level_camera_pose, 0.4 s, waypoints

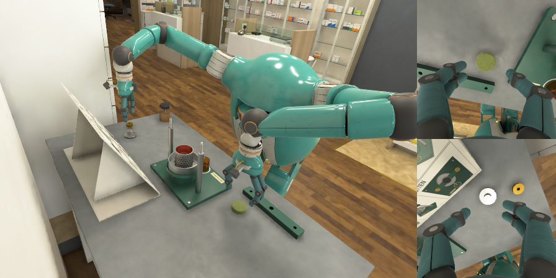R -296 481 951, 0 100 -1, -6 1 100, 57, tips 0 -38 145, 12 36 147, -12 36 146. L 140 519 566, 0 100 1, -78 -1 62, 70, tips 0 44 145, 12 -43 147, -12 -43 147. Base. Camera 590, 4 52 85, 100 -8 0
R426620488500600499494501600057t500500500i500500500m500500500 L535630391500600501422499562070t500500500i500500500m500500500 B500500500

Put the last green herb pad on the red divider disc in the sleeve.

Rt500499500 L535634391499600500421499562071
